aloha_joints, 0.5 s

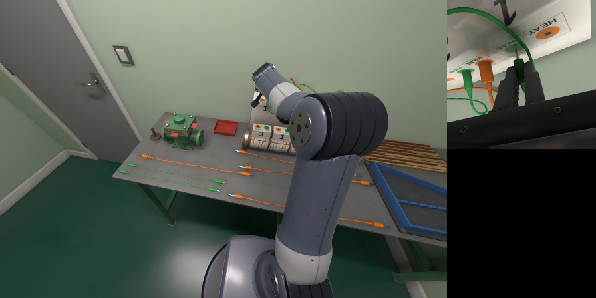R joints -16 33 63 -39 47 54, 707 81 1105, 73 -27 -62, 34 94 0, 11. Torso joints 429. Base. Head 12 48. Camera 18 170 1453, 65 14 -74, 21 -98 0
[-0.283, 0.568, 1.097, -0.688, 0.813, 0.944, 0.10, 0.429, 0.000, 0.000, 0.000, 0.209, 0.838]

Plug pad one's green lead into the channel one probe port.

[-0.283, 0.571, 1.115, -0.700, 0.798, 0.962, 0.00, 0.429, 0.000, 0.000, 0.000, 0.210, 0.838]
